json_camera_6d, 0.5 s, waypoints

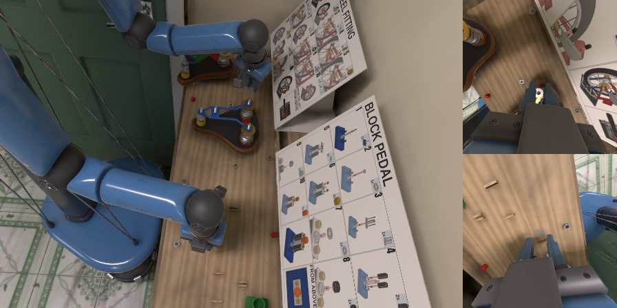R -74 223 800, -11 52 85, -97 -23 2, 30. L 69 -217 991, 6 33 94, 77 59 -26, 19. Base. Camera 865, 11 -52 -85
{"right": {"position": [-0.074, 0.223, 0.800], "rotation": [-0.207, 0.823, -0.529, -0.972, -0.234, 0.018], "gripper": 0.030}, "left": {"position": [0.069, -0.217, 0.991], "rotation": [0.638, -0.738, 0.221, 0.768, 0.586, -0.259], "gripper": 0.019}, "base": [0.000, 0.000, 0.000]}

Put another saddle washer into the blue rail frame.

{"right": {"position": [-0.074, 0.222, 0.800], "rotation": [-0.207, 0.823, -0.529, -0.972, -0.234, 0.018], "gripper": 0.030}, "left": {"position": [0.074, -0.195, 0.969], "rotation": [0.664, -0.715, 0.218, 0.745, 0.608, -0.275], "gripper": 0.016}, "base": [0.000, 0.000, 0.000]}
